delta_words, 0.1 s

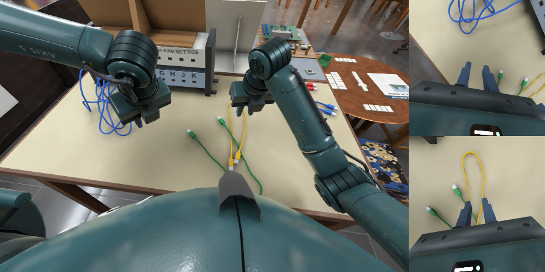R 122 374 386, -1 96 29, 99 -2 10, 25. L -149 326 308, -22 92 31, 80 -1 59, 27. Base. Head 8 52. Camera 462, 0 79 62, 100 0 0

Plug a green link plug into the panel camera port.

R right 1 down 6 near 28 tipnear 1 cw 15 tipleft 1 L left 9 up 3 away 5 tipaway 1 tipleft 1 B500500500
